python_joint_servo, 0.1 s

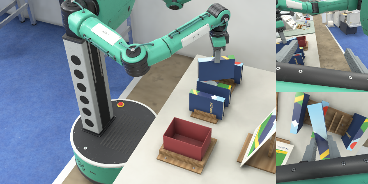R joints 85 23 -75 83 83 -101 27, 658 -88 247, 1 0 -100, -52 86 -1, 26. L joints 18 37 4 120 -54 82 -62, 440 205 340, -10 -99 -7, -96 11 -27, 110. Torso joints 701. Base. Camera 1125 -1441 1338, -40 63 -67, 87 48 -8
right.servo_j([1.484, 0.400, -1.317, 1.447, 1.447, -1.771, 0.480])
right.gripper.move(0.026)
left.servo_j([0.313, 0.650, 0.070, 2.090, -0.944, 1.435, -1.075])
left.gripper.move(0.110)
torso.move(0.701)
base.move(0.000, 0.000, 0.000)

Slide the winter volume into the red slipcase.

right.servo_j([1.485, 0.470, -1.316, 1.492, 1.445, -1.764, 0.025])
right.gripper.move(0.000)
left.servo_j([0.312, 0.650, 0.071, 2.090, -0.944, 1.436, -1.076])
